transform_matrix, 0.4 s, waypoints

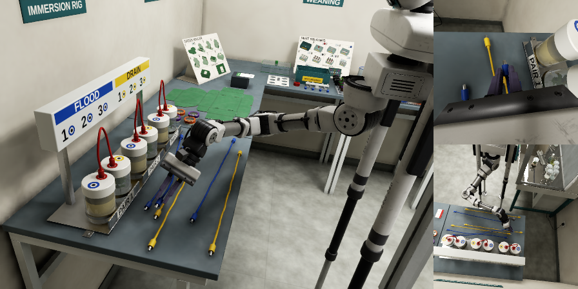R 754 274 82, 36 58 -73, 90 -1 43, 14. Camera 484 960 668, 16 -86 -48, -97 -22 8
matrix: -0.247 0.901 0.356 0.754 0.812 -0.009 0.584 0.274 0.530 0.433 -0.729 0.082; gripper: 0.014

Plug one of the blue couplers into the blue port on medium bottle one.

matrix: -0.484 0.670 0.563 0.751 0.875 0.360 0.323 0.298 0.014 0.649 -0.761 0.113; gripper: 0.000
